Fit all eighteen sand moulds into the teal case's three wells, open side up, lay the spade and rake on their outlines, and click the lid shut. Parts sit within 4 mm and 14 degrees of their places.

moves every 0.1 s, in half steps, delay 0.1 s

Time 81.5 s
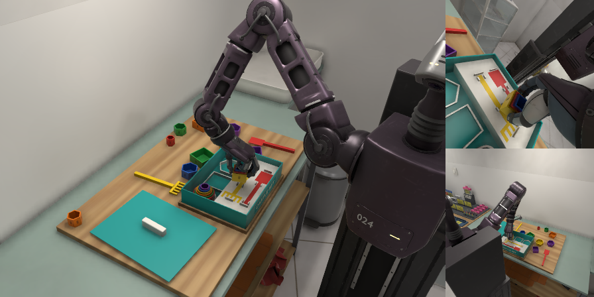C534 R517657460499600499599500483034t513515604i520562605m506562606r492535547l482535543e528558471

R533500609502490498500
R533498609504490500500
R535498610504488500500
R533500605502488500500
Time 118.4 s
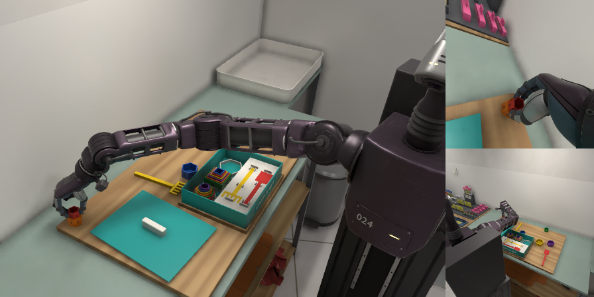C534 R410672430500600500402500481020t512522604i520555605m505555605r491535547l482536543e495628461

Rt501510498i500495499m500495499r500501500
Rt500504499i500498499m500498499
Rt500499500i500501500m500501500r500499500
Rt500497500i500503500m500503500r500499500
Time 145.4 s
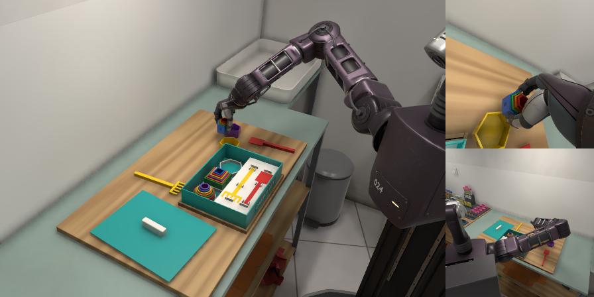C534 R508664529500600499454501589041t513512604i520566605m505566605r491535548l482534543e577588526

R530506549502534500500
R517506527502518500500
R506506510500508498500
R502502504
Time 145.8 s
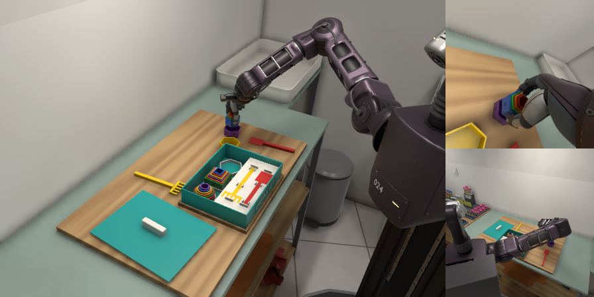C534 R515665540500600500478500597041t513512604i520566605m505566605r491536547l482535543e579586526

hold
hold
hold
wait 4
R498500496
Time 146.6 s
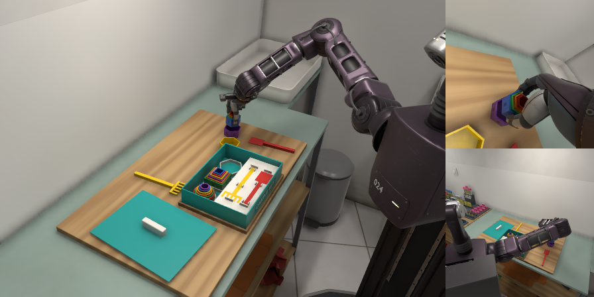C534 R515665541500600499479501598041t513512604i520566605m505566605r491536547l482535543e578586526

hold
hold
hold
R502500498
R500504498502502502500
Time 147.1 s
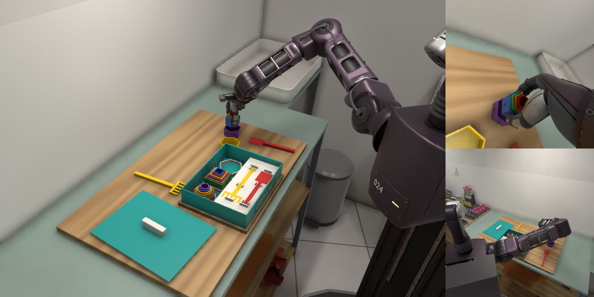C534 R515666541500600499479501598041t513512604i520566605m505566605r491536547l482535543e578587526

R500508498
R500512498
R500512498500502500500
R500512498
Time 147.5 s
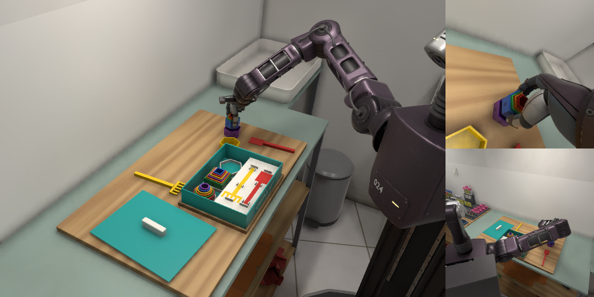C534 R515668541500600500480500598041t513512604i520566605m505566605r491536547l482535543e578588526

R500510498
R502510498
R502510498
R500512498500498500500
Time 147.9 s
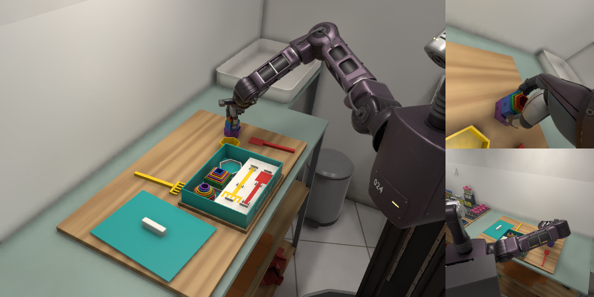C534 R515670541500600500481500598041t513512604i520566605m505566605r491536547l482535543e577589526

R498510498
R498506498
hold
hold
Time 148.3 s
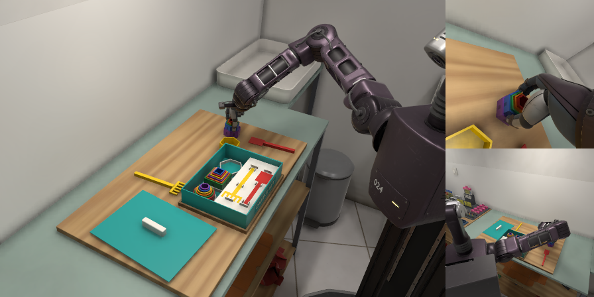C534 R515672541500600500480500598041t513512604i520566605m505566605r491536547l482535543e576591526

hold
Rt500511499i499494500m500494499r500501500
Rt500504500i500498500m500498500
Rt500499500i500501500m500501500r500499500
Rt500498500i500503500m500503500r500499500
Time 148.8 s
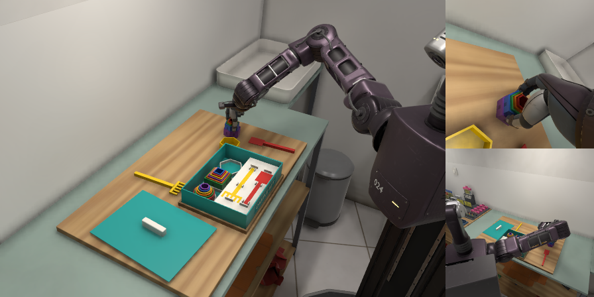C534 R514672541500600500480500598042t513511604i520566605m505566605r491536547l482535543e576591526

Rt500496500i500505500m500505500
Rt500491500i500509500m500509500r500500502l500498502
Rt500493500m500507500r500499503l500499502
Rt500496500r500498504l501498505
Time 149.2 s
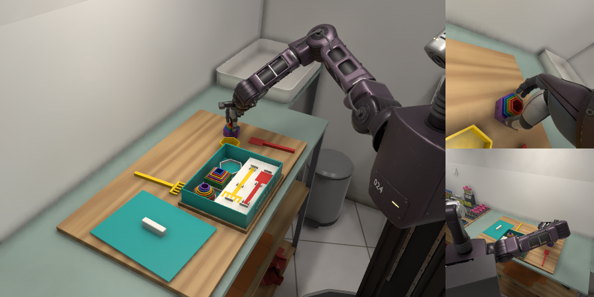C534 R514672541500600500480500598053t513506605i520572605m505572605r492535548l482535543e576591526

R500500498i500501500r500499505l500500503
R502514498l500500502
R504528498r500501503l500500501
R504526496r500500502l500500501
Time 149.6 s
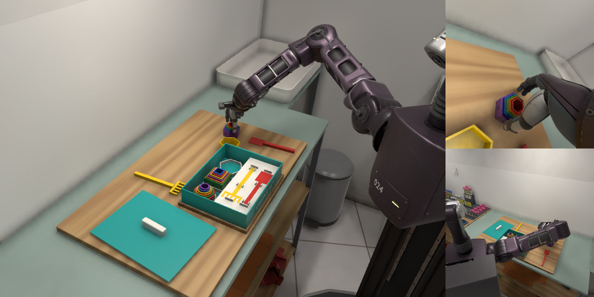C534 R515673541500600500480500598061t512502605i520576605m505576605r492534553l482534547e576592526

Rl500500501
Rl500500501
hold
Rl501499501
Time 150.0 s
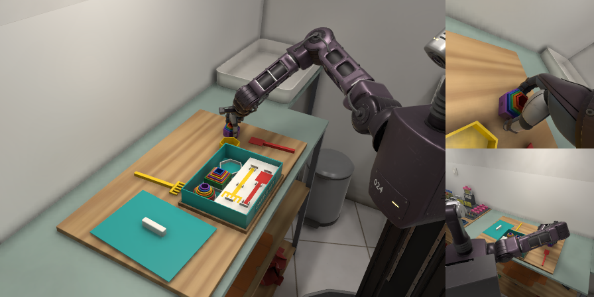C534 R515676540500600500480500598061t512502605i520576605m505576605r492534555l482533549e575593527

Rt500505500i500495500m500495500
hold
Rt500505500i500495500m500495500
Rt500504500i500495500m500495500
Rt500501500i500495500m500495500
Ri500499500m500499500
Rt500506500i500499500m500499499
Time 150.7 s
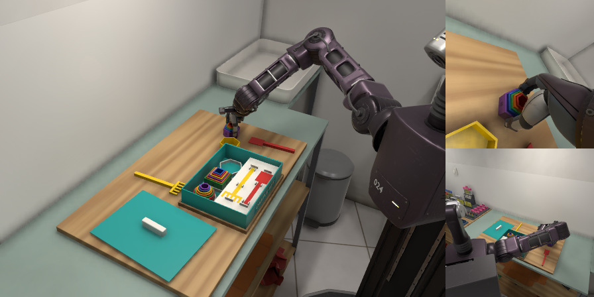C534 R515676540500600500480500598051t513506604i520569605m505570605r492534555l482533550e575593527

Rt501512500i499497500m500497499r500500498l500501498
R500494498500496498500t501514499i499495500m500495499l501500498
R500478496500492498500m500494499r500500497l501500498
R500464490500480500500i500493499m500493499l500500498
R499460482500460500500r500500498l500500498
R499458476500442500500t500512499r500500498l500500498
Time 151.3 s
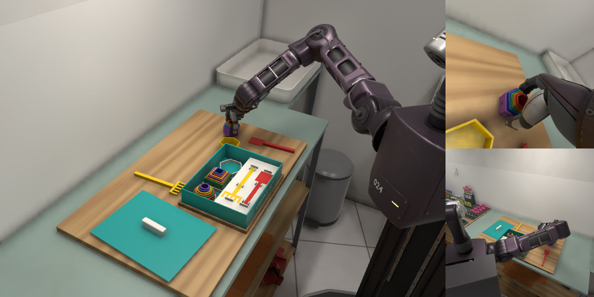C534 R515673540500600500473500596049t513508605i520569605m505570605r492533553l483533547e577590526

R497460472500434500500r500500498
R497466470500430500500r500500498l500501498
R497480468500428500500
R497490470500430500500r500501498
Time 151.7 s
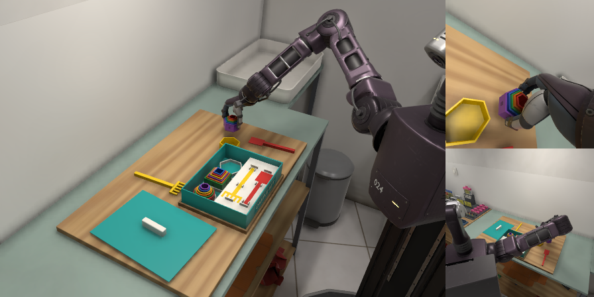C534 R514665535500600500433500575048t513508605i520569605m505569605r492533550l482533545e582578523

R499496470500432500500
R497496470500430500500
R497496470498430500500
R497496468498430500500r500501499l500501499
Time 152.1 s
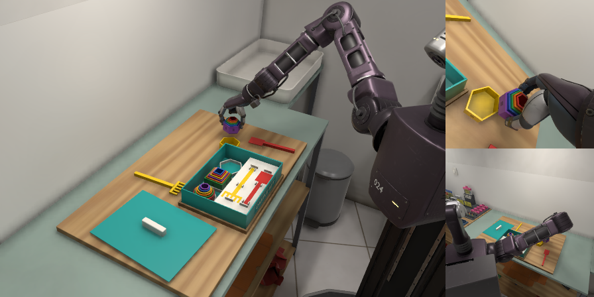C534 R514664529500600501405500533048t513508605i520569605m505569605r492534548l482534544e584573521

R497496468500430500500
R497496468500430500500
R499496470498430500500
R499496472498434500500r499501499e457502484
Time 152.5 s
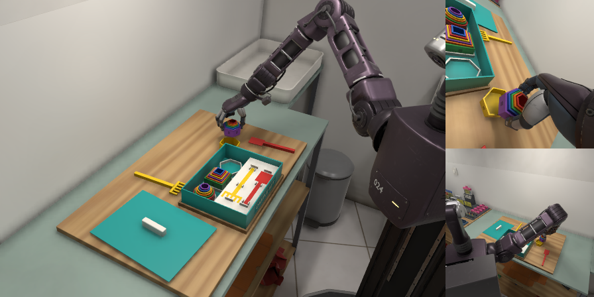C534 R513663523500600501402500482048t513508605i520569605m505569605r492535548l482535543e575568516

R499500476500444500500e457506486
R497506480500458500500e461510490
R499512486498476500500e476514497
R500514494
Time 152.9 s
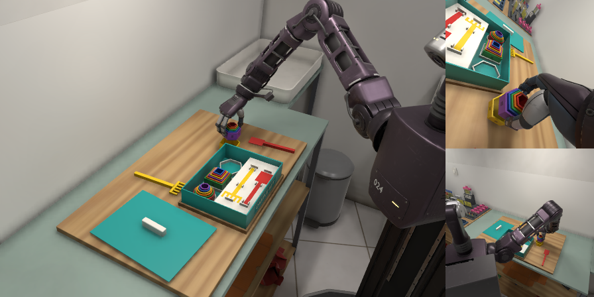C534 R512664518500600501417500444048t513508605i520569605m505569605r491536547l482535543e567568513

R500508498500498500500
hold
hold
hold
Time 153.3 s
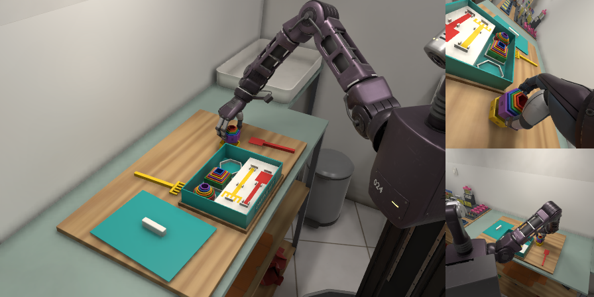C534 R512666518500600500420500440048t513508605i520569605m505569605r491536547l482535543e565570513

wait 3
R500500498
R500504498500502500500
R500508498
R500510498500504500500
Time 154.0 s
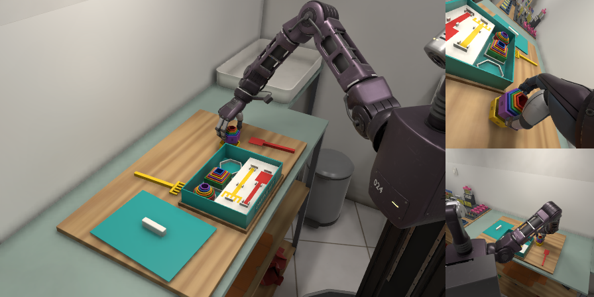C534 R512666518500600500419500441048t513508605i520569605m505569605r491536547l482535543e565570513

R498512498
R500510498
R500510498
R500510498
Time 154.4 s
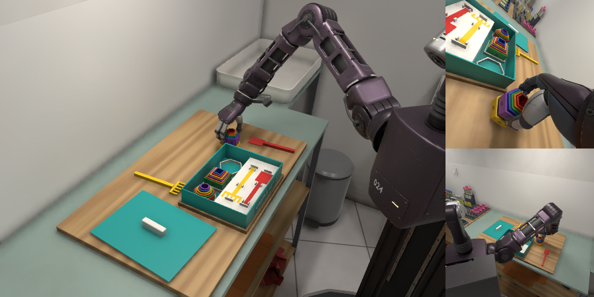C534 R512669518500600500418500442048t513508605i520569605m505569605r491536547l482535543e565572515

R500510498
R502510498500498500500
R502510496
R500508496
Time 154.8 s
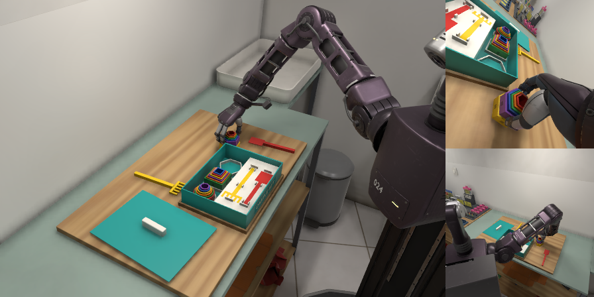C534 R512671517500600500419500442048t513508605i520569605m505569605r491536547l482535543e565574516

hold
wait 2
Rt500508500i500496500m500496500
Rt500501500i500499500m500499500
Rt500498500i500502500m500502500
